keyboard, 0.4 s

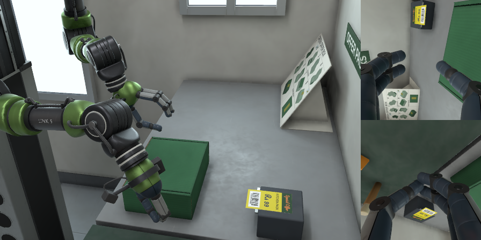R -67 543 599, 22 97 13, -54 1 84, 0, tips 0 -5 144, 12 3 146, -12 4 146. L -72 474 903, 81 54 -23, -52 84 15, 45, tips 0 32 146, 12 -31 147, -12 -31 147. Base. Camera 724, -2 47 88, 100 5 0

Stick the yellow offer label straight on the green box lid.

R> d2 f2 s3 L> d2 f1 s3 B 1 -1 0.0
